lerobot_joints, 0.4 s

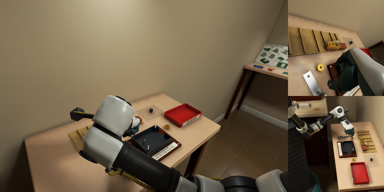R joints 20 -1 87 -41 -98 69, 470 -335 929, -3 -6 -100, 20 -98 5, 27, tips 15 17 124, 15 76 125, 6 43 74, -10 40 67, -21 39 59. Torso joints 429. Base. Camera 315 15 1313, 23 -85 -47, -95 -31 9
{"j1.pos": 20.3, "j2.pos": -1.0, "j3.pos": 87.1, "j4.pos": -41.2, "j5.pos": -97.7, "j6.pos": 68.9, "grip.pos": 28, "thumb_x.pos": 14.9, "thumb_y.pos": 17.5, "thumb_z.pos": 124.5, "index_x.pos": 15.2, "index_y.pos": 75.9, "index_z.pos": 125.0, "middle_x.pos": 6.3, "middle_y.pos": 43.5, "middle_z.pos": 74.3, "ring_x.pos": -9.7, "ring_y.pos": 39.8, "ring_z.pos": 66.6, "little_x.pos": -21.5, "little_y.pos": 39.2, "little_z.pos": 59.1, "t1.pos": 428.6, "forward.pos": 0.0, "left.pos": 0.0, "turn_left.pos": 0.0}

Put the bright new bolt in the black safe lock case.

{"j1.pos": 23.8, "j2.pos": -4.0, "j3.pos": 81.1, "j4.pos": -44.8, "j5.pos": -106.8, "j6.pos": 85.6, "grip.pos": 28, "thumb_x.pos": 14.9, "thumb_y.pos": 17.6, "thumb_z.pos": 124.5, "index_x.pos": 15.4, "index_y.pos": 76.7, "index_z.pos": 125.8, "middle_x.pos": 6.3, "middle_y.pos": 43.5, "middle_z.pos": 74.4, "ring_x.pos": -9.8, "ring_y.pos": 39.9, "ring_z.pos": 66.4, "little_x.pos": -21.4, "little_y.pos": 39.5, "little_z.pos": 58.9, "t1.pos": 428.6, "forward.pos": -0.1, "left.pos": 0.0, "turn_left.pos": 0.0}
